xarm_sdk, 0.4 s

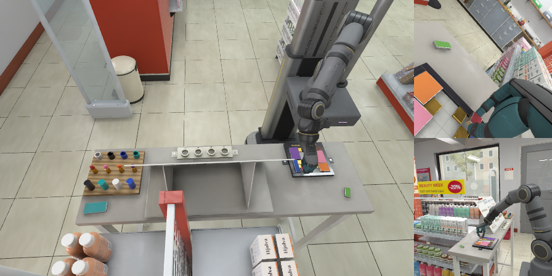R 478 -192 895, 0 0 -100, 100 2 0, 5, tips 12 27 105, 13 53 106, 6 37 57. Base. Camera 879 -552 1631, -59 2 -81, 3 100 1
arm.set_servo_cartesian([478.0, -192.0, 894.5, 179.9, 0.2, 91.0])
arm.set_gripper_position(57)
arm.move_thumb(12.5, 26.8, 104.7)
arm.move_index(13.1, 52.7, 105.7)
arm.move_middle(5.7, 36.8, 57.0)
base.move(0.0, 0.0, 0.0)

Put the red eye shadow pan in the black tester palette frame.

arm.set_servo_cartesian([477.2, -191.5, 889.2, 179.9, 0.2, 89.5])
arm.set_gripper_position(0)
arm.move_thumb(13.5, 31.8, 102.8)
arm.move_index(13.8, 47.5, 104.5)
arm.move_middle(5.7, 36.8, 56.8)
